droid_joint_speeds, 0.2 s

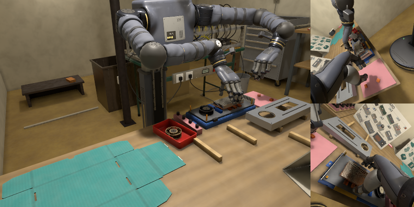R joints 75 14 -94 111 37 -94 99, 466 35 69, 0 0 -100, 100 -3 0, 79, tips 15 -1 124, 21 92 125, 4 94 125, -12 94 122, -27 97 106. L joints 79 65 -87 104 116 -64 -61, 460 234 115, 0 0 -100, 2 100 0, 21, tips 15 -29 124, 24 -65 125, 7 -64 125, -10 -40 66, -22 -39 60. Torso joints 718. Base. Camera 1061 -686 468, -78 46 -43, 53 85 -4

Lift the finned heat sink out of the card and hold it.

[-0.08, 0.00, -0.07, -0.05, -0.11, 0.07, 0.02, 0.24, 0.000, 0.016, 0.001, 0.000, 0.000, 0.000, 0.000, -0.019, 0.000, 0.000, 0.000, 0.000, -0.001, -0.016, 0.006, 0.00, 0.00, 0.00, 0.00, 0.00, 0.00, 0.00, 0.78, 0.000, 0.000, 0.000, 0.000, 0.000, 0.000, 0.000, 0.000, 0.000, 0.000, 0.000, 0.000, 0.000, 0.000, 0.000, 0.000, 0.000, 0.000, 0.00]
